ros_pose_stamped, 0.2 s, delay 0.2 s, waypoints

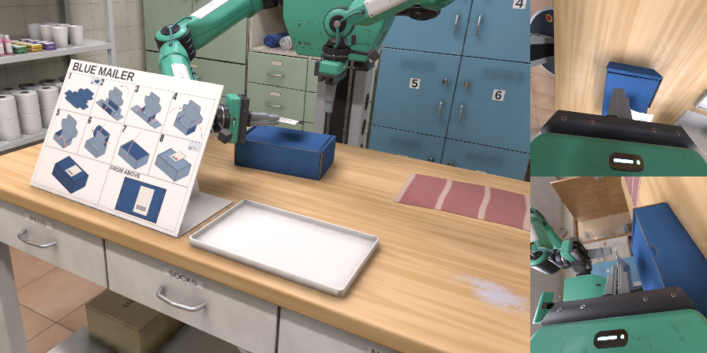R 565 -12 133, -65 76 -7, 4 -6 -100, 0. L 468 98 157, 0 -5 -100, 100 3 0, 0. Base. Camera 1656 404 468, -86 -34 -39, -38 92 4
right_pose: {position: {x: 0.5652, y: -0.0120, z: 0.1326}, orientation: {x: -0.688, y: -0.252, z: 0.237, w: 0.638}}
right_gripper: {position: 0.0003}
left_pose: {position: {x: 0.4682, y: 0.0982, z: 0.1574}, orientation: {x: 0.696, y: 0.717, z: -0.017, w: 0.015}}
left_gripper: {position: 0.0000}
base: {forward: 0.0000, left: 0.0000, turn_left: 0.000}

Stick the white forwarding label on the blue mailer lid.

right_pose: {position: {x: 0.5652, y: -0.0120, z: 0.1226}, orientation: {x: -0.690, y: -0.251, z: 0.236, w: 0.637}}
right_gripper: {position: 0.0000}
left_pose: {position: {x: 0.4667, y: 0.0758, z: 0.1474}, orientation: {x: 0.697, y: 0.717, z: -0.016, w: 0.015}}
